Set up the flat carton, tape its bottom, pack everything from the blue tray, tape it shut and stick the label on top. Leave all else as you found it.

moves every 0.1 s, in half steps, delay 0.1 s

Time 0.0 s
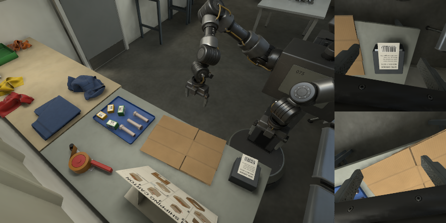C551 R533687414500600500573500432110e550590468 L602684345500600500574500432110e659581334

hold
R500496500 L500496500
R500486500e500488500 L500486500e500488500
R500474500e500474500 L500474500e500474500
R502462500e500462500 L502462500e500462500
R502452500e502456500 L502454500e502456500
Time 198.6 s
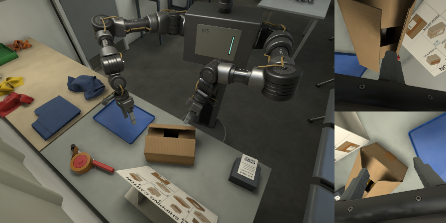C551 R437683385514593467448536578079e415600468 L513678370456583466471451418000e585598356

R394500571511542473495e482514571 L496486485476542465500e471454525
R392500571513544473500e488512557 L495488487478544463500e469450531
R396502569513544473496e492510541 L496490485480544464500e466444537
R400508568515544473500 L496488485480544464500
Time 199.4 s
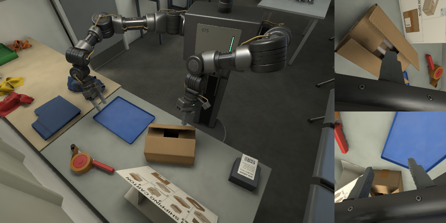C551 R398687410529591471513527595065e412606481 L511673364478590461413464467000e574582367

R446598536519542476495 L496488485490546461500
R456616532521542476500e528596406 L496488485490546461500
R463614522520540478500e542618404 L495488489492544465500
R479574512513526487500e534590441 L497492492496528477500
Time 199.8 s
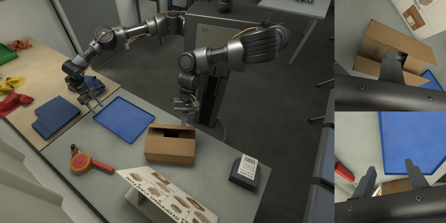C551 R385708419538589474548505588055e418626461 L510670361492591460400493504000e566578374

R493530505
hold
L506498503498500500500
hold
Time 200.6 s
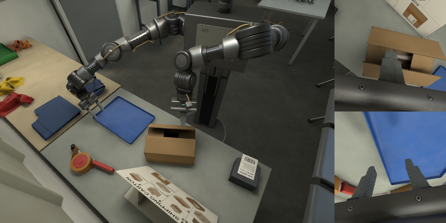C551 R383715420539588474555500584055e420631458 L510669360495591460401500513000e565577376

R506496501
R506496499
hold
hold
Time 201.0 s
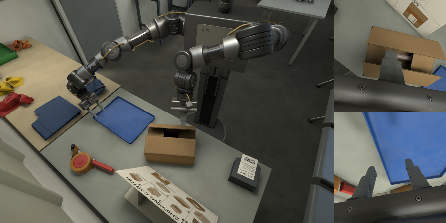C551 R384714420539588474555500584055e420630459 L510669361495591460401500513000e565577376

hold
hold
B503500502
B514500508
B529500516
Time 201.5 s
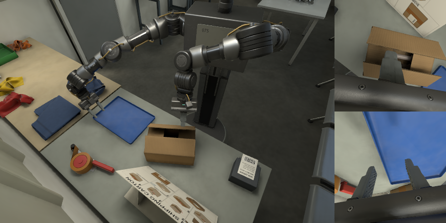C551 R384714419539588474555500584055e420630458 L510669360495591460401500513000e565577375

B543501524
B553501530
R501504488 L499508488 B558502533
B559502533
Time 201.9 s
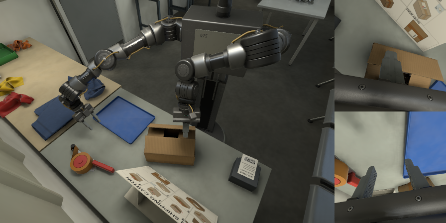C551 R382714392541588477549500587055e415630433 L512669342498591459400500506000e566577360

B556502531
B547501525
B535501520
R499498506 B520500512
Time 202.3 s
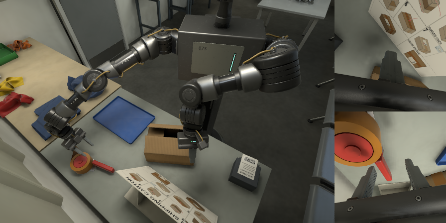C551 R383715353543588481541500591055e412630398 L517670314501591460400500497000e569577338

L501494510
hold
hold
hold
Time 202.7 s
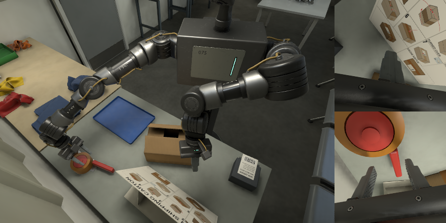C551 R383714345543588482539500592055e412630390 L518670309502591460400500495000e570577334

hold
hold
hold
hold
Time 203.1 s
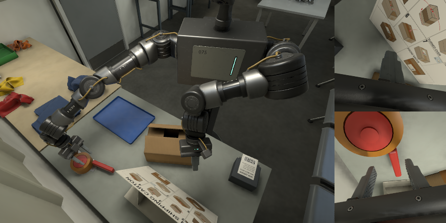C551 R383715344543588482539500592055e412630390 L518670309502591460400500495000e570577334

R520524500
R537552496
R539562492
R529552493
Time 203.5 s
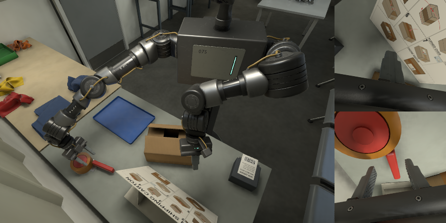C551 R387720345543588482539500592055e412633390 L518669310502591459400500495000e570577334

R525544493
R521538494
R519534492
R517532492
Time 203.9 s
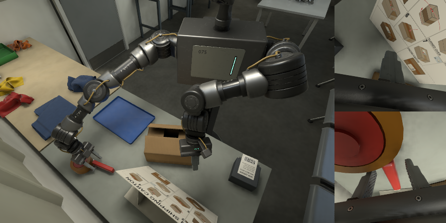C551 R393729343543588482539500592055e414638390 L518669309502591459400500495000e570577334

R511522493
hold
hold
R500498502500502500460
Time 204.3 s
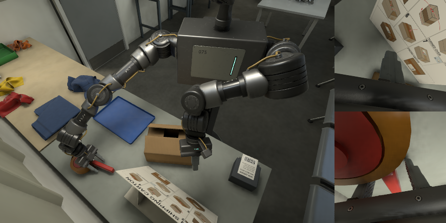C551 R395734342543588482539500592055e416642389 L518670309502591459400500495000e570577334

R500498502500502500460
R500498500500500500460
R500500500500500500460
R500500500500500500466
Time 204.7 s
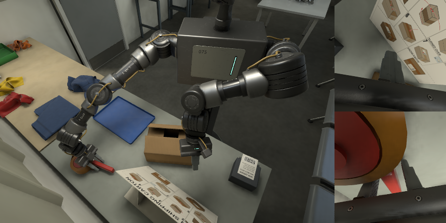C551 R395734342543588481539500592034e416642389 L518669309502591459400500495000e570577334

hold
R500500500
hold
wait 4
R498502498
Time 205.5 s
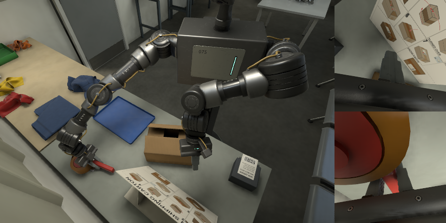C551 R395734342543588481539500592022e416642389 L518669309502591459400500495000e570577334

hold
hold
hold
R502474500 L502500502
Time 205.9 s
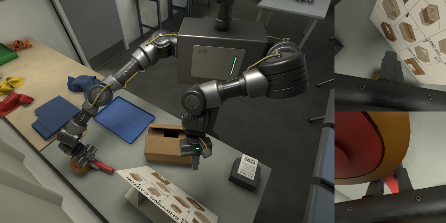C551 R394734342543588481540500592022e416642389 L518669309502591459400500495000e570577334

R502442500 L504498502
R498406500 L506496505500498500500
R500384500498500500500 L509494507
R504368496487506493500 L509494507
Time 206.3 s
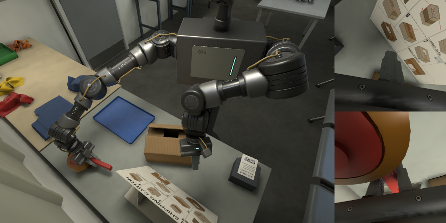C551 R394722342544588481540500592022e411634393 L519669310503591459400500494000e570577334

R509364491475512485500 L510496505
R507360489468516482500 L507498507500498500500
R507360489466516480500 L505496507
R507358491466518480500 L505496507
